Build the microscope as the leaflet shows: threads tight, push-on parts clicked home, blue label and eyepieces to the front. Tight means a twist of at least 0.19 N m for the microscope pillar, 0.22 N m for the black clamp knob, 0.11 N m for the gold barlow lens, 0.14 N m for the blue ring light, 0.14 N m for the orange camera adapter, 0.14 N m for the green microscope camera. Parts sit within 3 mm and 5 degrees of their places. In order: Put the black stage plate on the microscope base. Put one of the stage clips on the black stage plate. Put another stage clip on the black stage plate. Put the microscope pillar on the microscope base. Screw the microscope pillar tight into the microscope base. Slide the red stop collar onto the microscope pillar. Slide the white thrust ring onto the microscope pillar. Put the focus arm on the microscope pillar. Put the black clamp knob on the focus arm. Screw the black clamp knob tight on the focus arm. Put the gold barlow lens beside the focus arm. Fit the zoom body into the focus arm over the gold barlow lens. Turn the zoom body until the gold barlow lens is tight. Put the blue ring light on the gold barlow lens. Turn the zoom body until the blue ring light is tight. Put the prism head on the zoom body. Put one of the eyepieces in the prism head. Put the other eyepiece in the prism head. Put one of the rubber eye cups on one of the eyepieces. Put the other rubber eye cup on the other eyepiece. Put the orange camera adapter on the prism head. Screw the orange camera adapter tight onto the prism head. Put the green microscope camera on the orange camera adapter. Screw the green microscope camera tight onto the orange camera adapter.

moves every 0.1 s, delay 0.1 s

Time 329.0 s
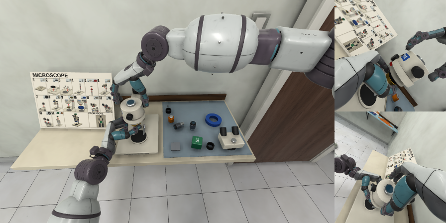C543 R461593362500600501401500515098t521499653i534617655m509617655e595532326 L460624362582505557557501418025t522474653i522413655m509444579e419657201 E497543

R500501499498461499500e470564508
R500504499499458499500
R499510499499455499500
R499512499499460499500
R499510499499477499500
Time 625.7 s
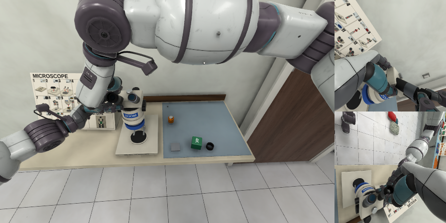C542 R453570339494571570431548446026t522534653i534581655m509580654e582525330 L449591360598500521521487403075t520481656i532390657m509382654e335580232 E497543

R500501502
hold
R500501501
R500501501t501515496i498490497
hold
hold
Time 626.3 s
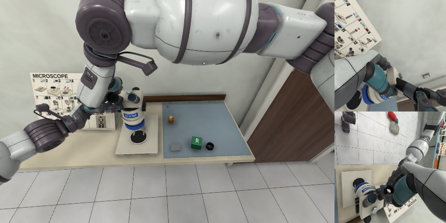C542 R453570340494571570431548446026t522534653i534581655m509580654e582526330 L449591360598500521521487403075t520481656i532390657m509382654e335580232 E497543

R500502502
R500503504
R500504504
R500503504
hold
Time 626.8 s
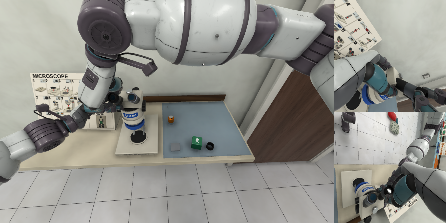C542 R453571341494571570431548446026t521534653i533581654m509580654e582526330 L449591360598500521521487403075t520481656i532390657m509382654e335580232 E497543

R500502503
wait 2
R500501502
R500500501
R500499500
R500499499
R500499499
hold
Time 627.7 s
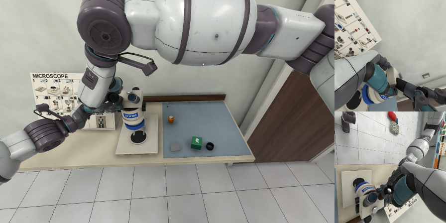C542 R453571341494571570431548446026t521534653i533581654m509580654e582526330 L449591360598500521521487403075t520481656i532390657m509382654e335580232 E497543

hold
hold
R500501502
R500502503
R500503503
R500502502
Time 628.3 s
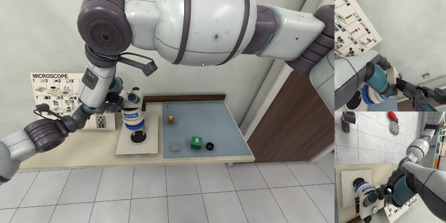C542 R453571341494571570431548446026t521534653i533581654m509580654e582526330 L449591360598500521521487403075t520481656i532390657m509382654e335580232 E497543

R500502502
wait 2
Rt501508499i499495499m500496499
Rt500501500i500500501m500499500
Rt500499500i500501500m500501500
hold
Rt500499500i500501500m500501500
Ri500501500m500501500
Rt500495500i500505500m500506500
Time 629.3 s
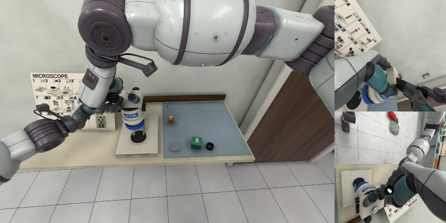C542 R453572341494571570431548446031t521531653i534583655m509582655e582527330 L449591360598500521521487403075t520481656i532390657m509382654e335580232 E497543

Rt500492500i500509500m500512500
Rt501490500i500511500m500513500
Rm500508500
Rt500497500
Rt500499500
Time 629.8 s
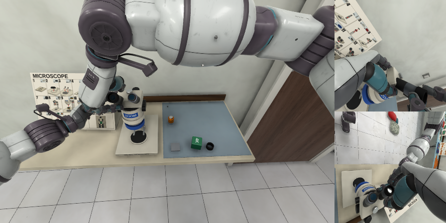C542 R453572341494571570431548446054t521521653i534595655m509596655e582527330 L449591360598500521521487403075t520481656i532390657m509382654e335580232 E497543

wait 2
R500499500
R500497498
R501492492
R501485485e499485498
R505481481499500500500
R512481481498500500500
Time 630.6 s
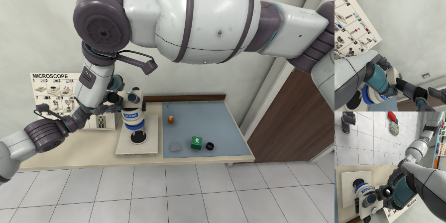C543 R453568338494571570431548446054t521520653i534595655m509596655e582524330 L449591360598500521521487403075t520482656i533390657m509382654e335580232 E497543

R526488488497500500500
R541494497495499500500
R551499502494499501500
R554501503494499501500e555511478 Le500504499
R553502503494499500500e553510475
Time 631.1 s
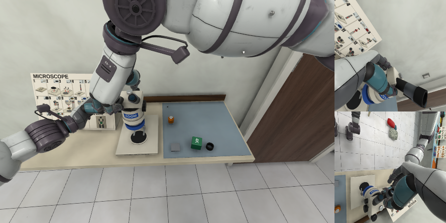C542 R469563332492575566431544442054t521520653i534595655m509596655e598525324 L449592360598500521521487403075t520481656i533390657m509382654e335581232 E497543

R552501503494499500500e549512473
R552502503493499500500e547513471
R553504504493499500500e546511468
R552509505493499500500
R551513507492499500500
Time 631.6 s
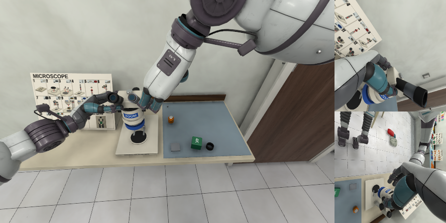C542 R497564332490581557432537436054t521520653i534595655m509596655e625531309 L449591360598500521521487403075t520481656i533390657m509382654e335580232 E497543

R548521509490499500500
R543528511490498500500e527519473
R538535513489498500500e522519477
R533539514489498500500e516518482
R529543514489498500500e509519488
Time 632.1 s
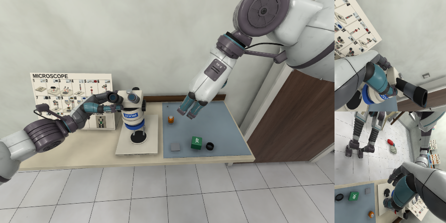C542 R521576336487589543434524429054t521520653i534595655m509596655e642541293 L449591360598500521521487403075t520481656i533390657m509382654e335580232 E497543

R525544514489498501500e505519492
R524545515489498501500e504518494
R525545515489498500500
R524545514489498500500
R524545514489498500500
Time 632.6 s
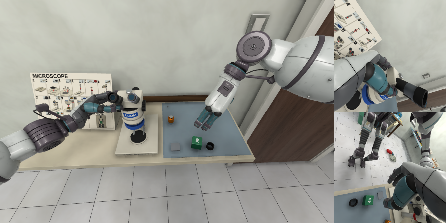C542 R535599342483596522437507422054t521520653i534595655m509596655e646551288 L449591360598500521521487403075t520481656i533390657m509382654e335580232 E497543

R524545514489499500500e495516503
R523545514490498500500e493514505
R520543512492498500500e492515506
R514540509494499500500e492517505
R509537506496500500500e494515503
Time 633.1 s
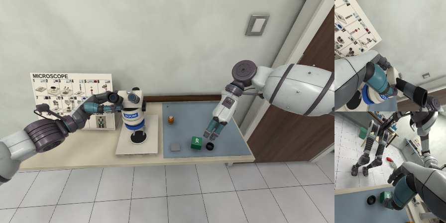C542 R548624348481598502441491420054t521520653i534595655m509596655e643561290 L449591360598500521521487403075t520481656i532390657m509382654e335580232 E497543

R504533503e495511503
R501525501
R500512501
hold
hold
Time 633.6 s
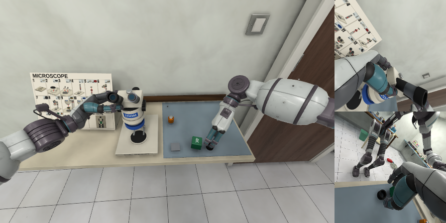C543 R550638350481598498441487420054t521520653i534595655m509596655e640566291 L449591360598500521521487403075t520481656i533390657m509382654e335580232 E497543

R499508500
R499515500
R500518499
R500517500
R500517501
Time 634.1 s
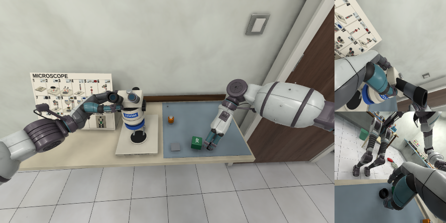C542 R550643349481598499441488420054t521520653i534595655m509596655e640568291 L449591360598500521521487403075t520481656i532390657m509382654e335580232 E497543

R500516501
R500512500e498501502
R500507500
R500506500
hold
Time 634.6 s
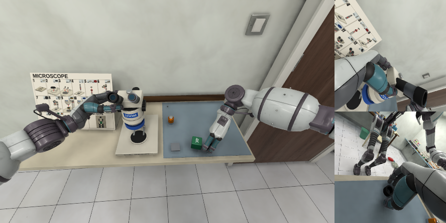C542 R550649350482598499441488420054t521521653i534595655m509596655e639570292 L449591360598500521521487403075t520481656i532390657m509382654e335580233 E497543

R499506500
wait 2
R500503500
R500501500t501499501
R499500500
R499500500t501499501
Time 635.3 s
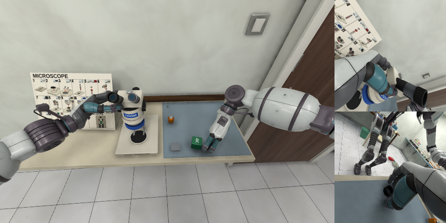C542 R550649350482598500440489420054t521521653i534595655m509596655e639570292 L449591360598500521521487403075t520481656i532390657m509382654e335580232 E497543

R500500501
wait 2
Rt500499500
Rt500502500i500498500m500498500
Rt500506500i500495500m500495500
Ri500495500m500495500
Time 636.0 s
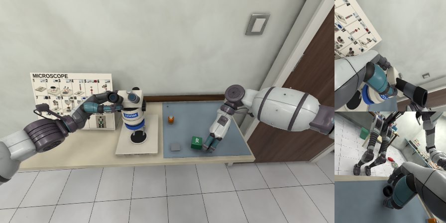C542 R550649349481598499441488420054t522521654i534595655m509595655e639570292 L449591360598500521521487403075t520481656i532390657m509382654e335580232 E497543

Rt500506500i500495500m500495500
Rt500505500i500495500m500495500
Rt500505499i500495500m500495500
Rt500506499i500494500m500495500
Rt500505500i500494500m500495500
